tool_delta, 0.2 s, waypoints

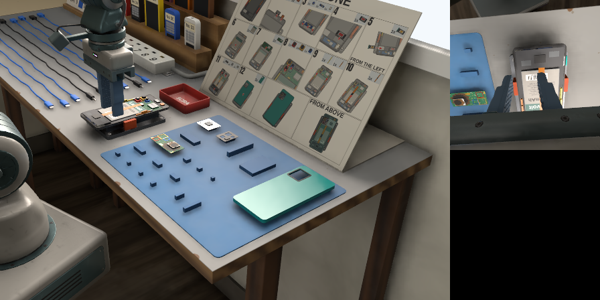R -202 453 930, 0 100 1, -63 0 78, 33. Camera 509, 2 50 86, 100 -3 0

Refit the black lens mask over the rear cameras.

R459461498500500500506
